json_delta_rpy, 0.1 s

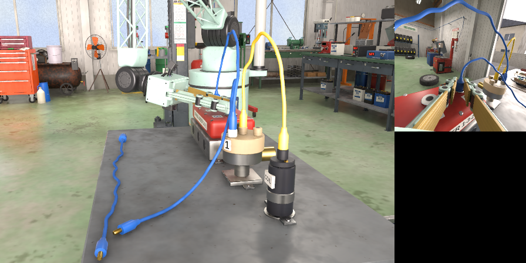R 739 -162 141, 64 75 -17, 76 -64 0, 22. Camera 1737 -433 331, -95 18 -25, 19 98 -1

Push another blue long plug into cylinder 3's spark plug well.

{"arm": {"position": {"x": 0.0, "y": 0.1, "z": 0.0}, "rotation": {"roll": 0.2, "pitch": -0.2, "yaw": 0.0}, "grip": 0.00}}
